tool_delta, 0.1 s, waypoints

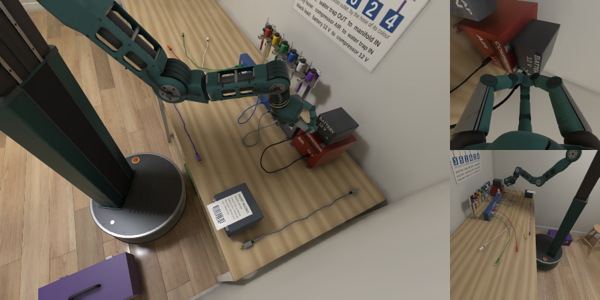R 329 489 428, 87 47 -12, 40 -84 -37, 0, tips 0 -10 148, 0 0 145, -10 5 150. Base. Camera 1432, 8 84 54, 100 -9 0

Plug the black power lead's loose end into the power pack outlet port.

R493480512501500499536t500528479i473484471m536479462 B500500501
